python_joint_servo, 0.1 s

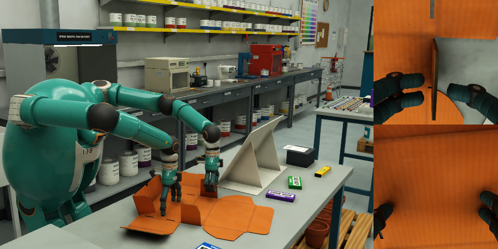R joints 102 31 -103 81 99 -61 -22, 492 -30 818, 1 0 -100, 0 100 0, 110, tips 0 -64 145, 12 63 146, -12 63 146. L joints 92 31 -85 50 92 -74 -51, 616 128 834, 5 0 -100, -1 100 0, 25, tips 0 21 129, 12 -20 131, -12 -21 130. Torso joints 469. Base. Camera 990 -1254 1438, -33 92 -23, 94 34 1
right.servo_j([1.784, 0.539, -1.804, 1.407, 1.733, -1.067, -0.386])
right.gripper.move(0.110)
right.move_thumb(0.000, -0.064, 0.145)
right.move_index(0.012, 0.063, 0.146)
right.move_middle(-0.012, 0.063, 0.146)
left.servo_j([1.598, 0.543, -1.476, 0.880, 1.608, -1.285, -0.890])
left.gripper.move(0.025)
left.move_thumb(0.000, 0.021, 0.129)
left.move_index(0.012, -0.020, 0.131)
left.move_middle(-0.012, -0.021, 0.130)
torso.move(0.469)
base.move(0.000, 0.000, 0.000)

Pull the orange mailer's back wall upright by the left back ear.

right.servo_j([1.766, 0.533, -1.813, 1.398, 1.719, -1.045, -0.388])
right.gripper.move(0.095)
right.move_thumb(0.000, -0.059, 0.147)
right.move_index(0.012, 0.064, 0.147)
left.servo_j([1.602, 0.541, -1.475, 0.871, 1.609, -1.288, -0.895])
left.gripper.move(0.019)
left.move_thumb(0.000, 0.016, 0.130)
left.move_index(0.012, -0.016, 0.131)
left.move_middle(-0.012, -0.018, 0.131)
torso.move(0.468)
